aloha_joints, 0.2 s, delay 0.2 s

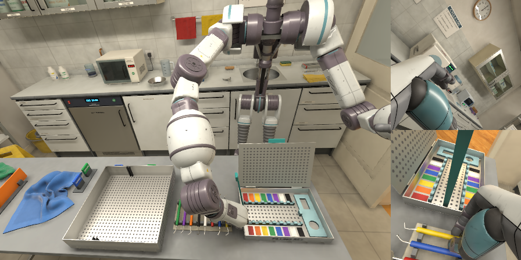R joints 93 17 -123 42 -37 68 105, 785 -144 32, -24 -21 -95, 0 98 -22, 0, tips 22 47 152, 25 71 154, 8 54 90. L joints 34 29 0 101 85 -43 43, 760 229 409, 23 -97 1, -97 -23 -12, 119, tips 21 14 152, 30 -130 154, 6 -130 154. Torso joints 560. Base. Camera 1140 -125 703, -77 -22 -60, -22 97 -8
[0.587, 0.498, 0.006, 1.767, 1.491, -0.759, 0.754, 1.00, 0.021, 0.014, 0.152, 0.030, -0.130, 0.154, 0.006, -0.130, 0.154, 1.627, 0.302, -2.148, 0.739, -0.637, 1.187, 1.826, 0.00, 0.022, 0.047, 0.152, 0.025, 0.071, 0.154, 0.008, 0.054, 0.090, 0.560, 0.000, 0.000, 0.000]

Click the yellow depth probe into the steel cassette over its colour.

[0.585, 0.497, 0.006, 1.766, 1.491, -0.758, 0.753, 1.00, 0.021, 0.013, 0.152, 0.030, -0.130, 0.154, 0.006, -0.130, 0.154, 1.650, 0.304, -2.180, 0.757, -0.607, 1.182, 1.825, 0.00, 0.023, 0.059, 0.148, 0.026, 0.059, 0.150, 0.008, 0.054, 0.084, 0.561, 0.000, 0.000, 0.000]
